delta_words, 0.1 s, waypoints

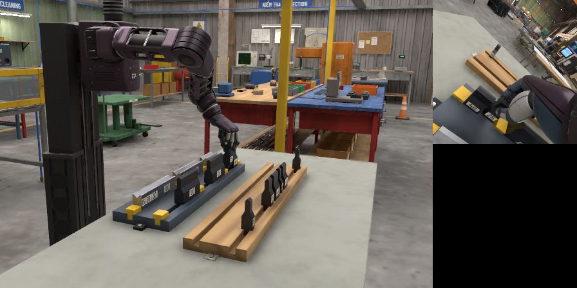R 44 308 1295, 1 100 -1, 92 -1 -39, 7, tips 13 29 104, 19 49 106, 6 49 105, -8 35 47, -18 35 43. Base. Camera 404, 0 22 98, 100 -2 0

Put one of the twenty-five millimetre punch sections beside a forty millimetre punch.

R down 4 away 2 tipaway 0 close 7t502516494i499493496m499492497r500499501l500500500 B500500500
